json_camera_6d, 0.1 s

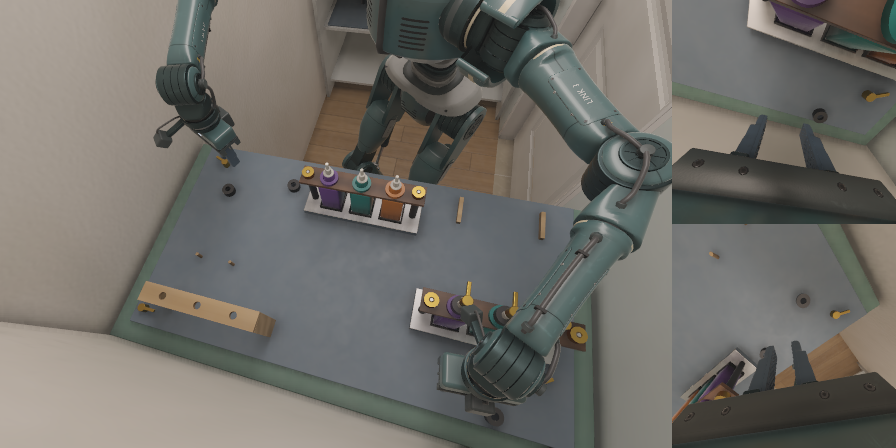R -241 -151 747, 9 39 92, -74 -59 33, 22. L 215 281 565, 5 56 83, 98 14 -16, 47. Base. Camera 783, -9 -39 -91
{"right": {"position": [-0.241, -0.151, 0.747], "rotation": [-0.664, 0.710, -0.236, -0.742, -0.585, 0.327], "gripper": 0.022}, "left": {"position": [0.215, 0.281, 0.565], "rotation": [0.204, -0.819, 0.537, 0.978, 0.140, -0.157], "gripper": 0.047}, "base": [0.000, 0.000, 0.000]}

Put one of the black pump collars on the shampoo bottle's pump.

{"right": {"position": [-0.240, -0.151, 0.747], "rotation": [-0.666, 0.709, -0.233, -0.740, -0.587, 0.328], "gripper": 0.022}, "left": {"position": [0.249, 0.303, 0.569], "rotation": [-0.080, -0.800, 0.594, 0.990, -0.133, -0.045], "gripper": 0.047}, "base": [0.000, 0.000, 0.000]}
